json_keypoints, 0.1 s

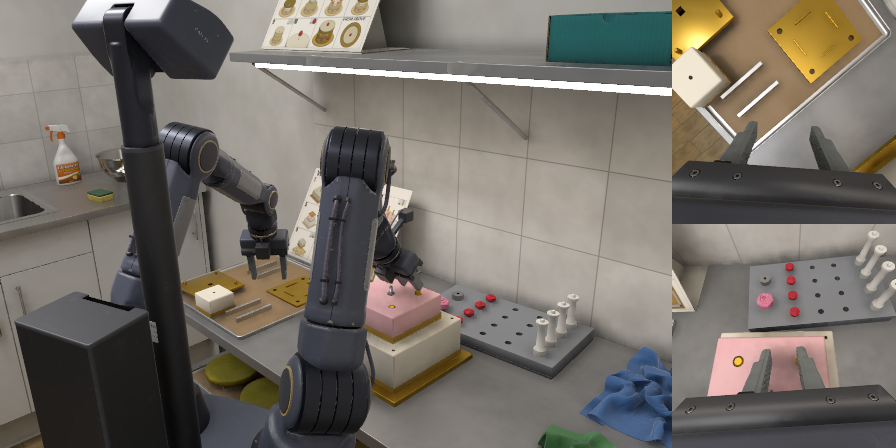R 557 -131 185, 63 -17 -76, -26 -97 0, 30. L 545 241 141, 23 11 -97, 43 -90 0, 64. Base. Camera -572 -590 749, 82 47 -33, 48 -87 -3
{"right": {"points": [481.7, -111.5, 276.3, 563.8, -107.1, 185.4, 550.9, -155.5, 185.2]}, "left": {"points": [517.7, 227.6, 257.3, 563.5, 203.3, 141.1, 526.8, 279.2, 141.4]}, "base": [0.0, 0.0, 0.000]}

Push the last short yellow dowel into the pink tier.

{"right": {"points": [481.4, -112.4, 265.7, 563.2, -107.9, 174.4, 550.3, -156.2, 174.2]}, "left": {"points": [518.2, 227.8, 257.1, 563.8, 203.5, 140.9, 527.2, 279.4, 141.2]}, "base": [0.1, 0.2, 0.000]}
